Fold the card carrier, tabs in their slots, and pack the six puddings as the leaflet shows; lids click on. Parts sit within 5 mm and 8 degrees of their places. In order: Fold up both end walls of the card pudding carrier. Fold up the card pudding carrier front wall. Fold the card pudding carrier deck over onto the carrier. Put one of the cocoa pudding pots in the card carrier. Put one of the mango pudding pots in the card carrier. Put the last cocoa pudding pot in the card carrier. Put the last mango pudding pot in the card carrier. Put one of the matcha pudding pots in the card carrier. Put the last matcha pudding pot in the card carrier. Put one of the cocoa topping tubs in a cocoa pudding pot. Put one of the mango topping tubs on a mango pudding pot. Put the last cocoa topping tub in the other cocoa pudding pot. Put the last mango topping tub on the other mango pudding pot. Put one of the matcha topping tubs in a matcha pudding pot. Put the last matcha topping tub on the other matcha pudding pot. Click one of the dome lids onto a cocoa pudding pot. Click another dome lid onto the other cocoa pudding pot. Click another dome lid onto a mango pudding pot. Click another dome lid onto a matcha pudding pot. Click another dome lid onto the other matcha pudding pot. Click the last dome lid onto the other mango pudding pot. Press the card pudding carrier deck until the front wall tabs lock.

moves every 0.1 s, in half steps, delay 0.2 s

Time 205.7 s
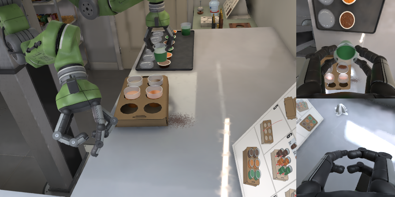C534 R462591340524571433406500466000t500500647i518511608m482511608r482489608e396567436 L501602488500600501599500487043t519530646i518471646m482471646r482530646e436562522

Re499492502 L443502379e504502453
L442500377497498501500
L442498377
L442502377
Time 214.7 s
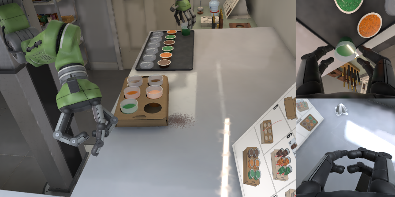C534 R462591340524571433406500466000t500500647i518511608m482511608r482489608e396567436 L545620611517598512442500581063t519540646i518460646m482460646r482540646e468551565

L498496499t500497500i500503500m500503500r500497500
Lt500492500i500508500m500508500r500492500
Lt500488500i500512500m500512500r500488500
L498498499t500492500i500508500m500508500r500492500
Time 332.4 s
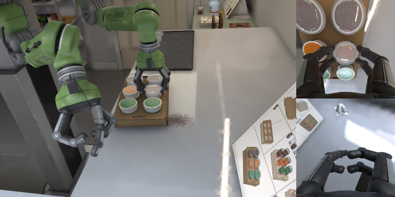C534 R462591340524571434406500466000t500500647i518511608m482511608r482489608e396567436 L493618438500600500600500492053t519535646i518465646m482466646r482534646e443561497

hold
Lm500515497
L498506504t499487497i500519496m500519496r500481496
Lt499479494i500531491m500530491r500470491
L498508504t499476493i500535489m500534489r500466489
L498512504m501534488
L498516504500500500500i501535488
L498520504m501535488r501467489
L498524504
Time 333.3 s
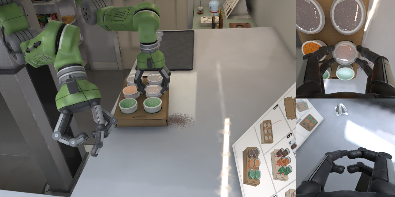C534 R462591340524571433406500466000t500500647i518511608m482511608r482489608e396567436 L493618438500600500600500492052t520533646i518465646m482467646r482533646e444561497

L498528504
L498532505
hold
hold
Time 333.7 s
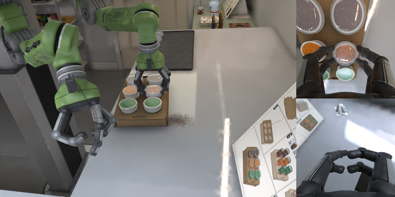C534 R461591340524571433406500466000t500500647i518511608m482511608r482489608e396567436 L493619438501600499600499492051t520533646i518466645m482467645r482533646e444561497

L498522504
L498512504t499482495i500527493m500526493r500474493
L498506504t500494499i500510499m500509499r500491499
L498500504t500499500i500501500m500501500r500499500
L498496504t500499500
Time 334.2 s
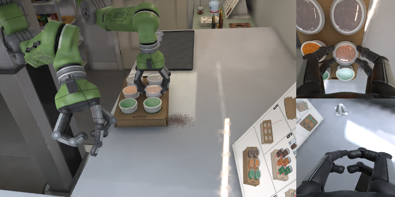C534 R462591340524571433406500466000t500500647i518511608m482511608r482489608e396567436 L493619438501600500600499492052t520534646i518465645m482467645r482533646e444561497

L498494504t498497500i500504500m500504500r500496500
L497490503t498492499i500512499m500512499r500488498
L497486503t499486498i500520497m500520497r500480496
Lt499483496i500525495m500525494r500476494
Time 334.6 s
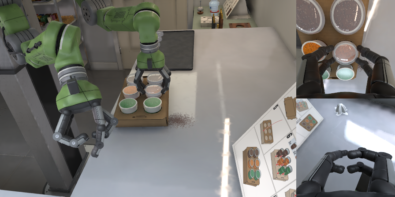C534 R462592339524571434406500466000t500500647i518511608m482511608r482489608e396567435 L493618438500600500600500492055t519535646i518464646m482465646r482534646e443561497

Lt499485497i500522496m500522495r500478495
Lt499488497i500518496m500518496r500482496
Lt499490498i500514497m500515497r500485497
Lt499492499i500511498m500511498r500489498
L500502504t499493499i500510499m500510499r500490499
L500506504
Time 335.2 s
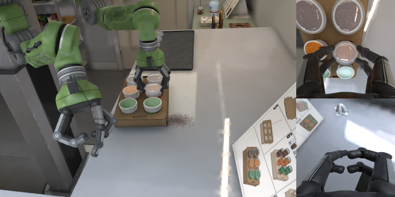C534 R462591339524571434406500466000t500500647i518511608m482511608r482489608e396567436 L493617438500600500600500492053t519534646i518465646m482466646r482533646e443560497

L500506504
L499506502t500494499i500508499m500508499r500492499
Lt500498500i500503500m500503500r500497500
Lt500501500i500499500m500499500r500501500
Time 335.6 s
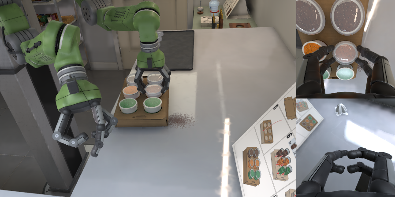C534 R462591340524571434406500466000t500500647i518511608m482511608r482489608e396567436 L494618439500600500600500492054t519534647i518464647m482465647r482534647e444561497

Lt500502500i500499500r500501500
Lt500502500i500498500m500498500r500502500
Lt500502500i500498500m500497500r500502500
Lt500504500i500496500m500495500r500504500
Li500496500m500496500r500504500
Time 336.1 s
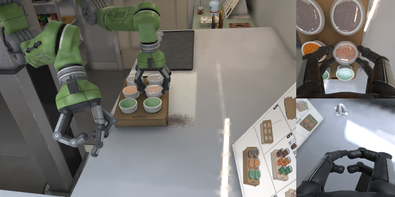C534 R462591340524571434406500466000t500500647i518511608m482511608r482489608e396567436 L494618439500600500600500492058t519537647i518463647m482464647r482536647e444561497

Li500498500
Lt499501500
hold
hold
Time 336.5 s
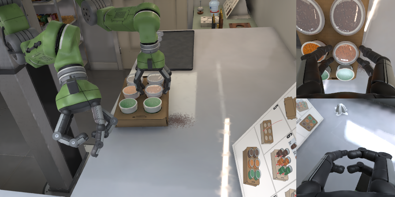C534 R462591340524571434406500466000t500500647i518511608m482511608r482489608e396567436 L494619439500600500600500492065t519541647i518459647m482460647r482540647e444561497

L499480502
L499462506
L503452521
L510454546500502500500t500502500i500498500m500498500r500503500
L518468581
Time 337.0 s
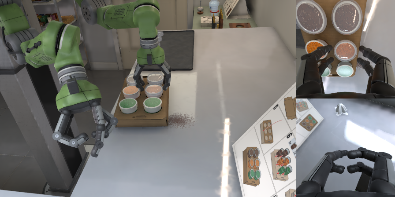C534 R462592339524571434406500466000t500500647i518511608m482511608r482489608e396567436 L494614439500600500600500492065t518541647i518459647m482459647r482540647e444560497

L528488612t500502500m500498500
L531500629502502501500
L532500631
L530500631502504501500
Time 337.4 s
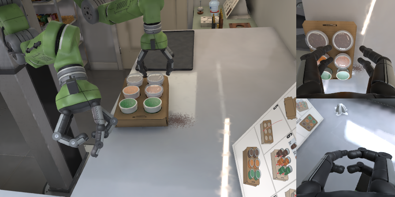C534 R462591340524571434406500466000t500500647i518511608m482511608r482489608e396567436 L498608457500600499600500491069t518542647i518458647m482458647r482542647e442562506

L526500631
L521502633502502501500
L514502634502502501500
L507500633
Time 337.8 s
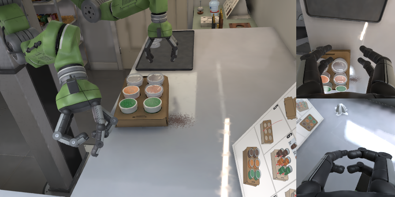C534 R462591340524571434406500466000t500500647i518511608m482511608r482489608e396567436 L504608483500600499599500489069t518543647i518457647m482458647r482543647e439564518

L500500634503502499500
L493500635503504499500
L487502635
L479502631502502501500
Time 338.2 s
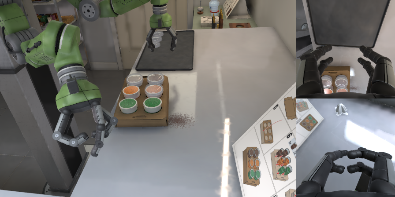C534 R462591340524571434406500466000t500500647i518511608m482511608r482489608e396567436 L506609511500600499599500487069t518543647i518457647m482458647r482543647e434565527

L475500632502502501500
L470500632
L470502632502502501500
L472510628
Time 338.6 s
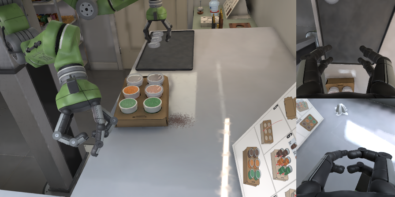C534 R462591340524571434406500466000t500500647i518511608m482511608r482489608e396567436 L502608537500600499599499485069t518543647i518457647m482458647r482543647e427564533

L477520626502502501500
L484534616
L492544604
L495542577
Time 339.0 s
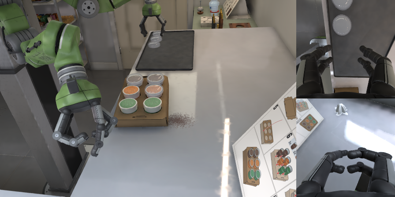C534 R462591340524571434406500466000t500500647i518511608m482511608r482489608e396567435 L497611563500600498599500484069t518543647i518457647m482458647r482543647e426564537

L498532552
L497516525
hold
L497498501
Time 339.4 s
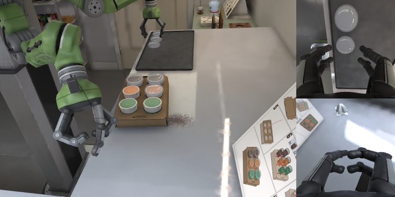C534 R462591340524571433406500466000t500500647i518511608m482511608r482489608e396567435 L496619578499600499599500484069t518543647i518457647m482458647r482543647e429565542

L498500499503500499500
hold
hold
L499514502
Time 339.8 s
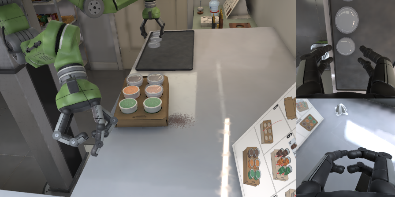C534 R462591340524571433406500466000t500500647i518511608m482511608r482489608e396567436 L496619578500600500599500484069t518543647i518457647m482458647r482543647e429566542

L499528502
L498542499
L501544498
L508536497
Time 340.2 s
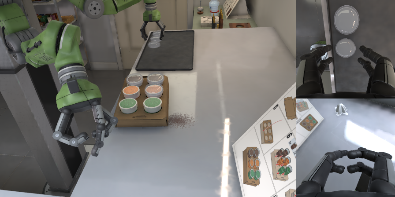C534 R462591340524571433406500466000t500500647i518511608m482511608r482489608e396567435 L496623578500600500599500484069t518543647i518457647m482458647r482543647e429566542

L512522497
L510516498
L507512499
hold
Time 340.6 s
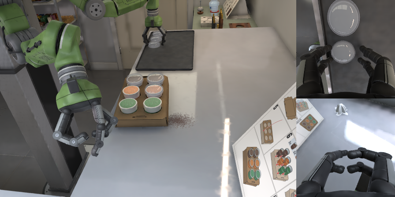C534 R462591340524571433406500466000t500500647i518511608m482511608r482489608e396567435 L498630578500600500599500484069t518543647i518457647m482457647r482543647e430568542

L500500500
hold
Lt500495500i500505500m500505500r500495500
hold
L497500501t500495500i500505500r500495500
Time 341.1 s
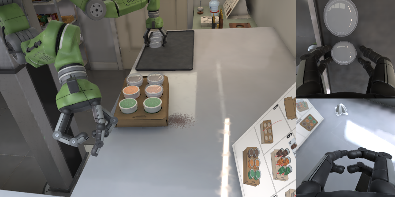C534 R462591340524571433406500466000t500500647i518511608m482511608r482489608e396567436 L499632577500600500599500484069t518543647i518457647m482457647r482543647e431568542

Lt500495500i500505500m500505500r500495500
Lt500495500i500505500m500505500r500495500
Lt500497499m500505499r500495499
Lt500494499i500510498m500511498r500489498
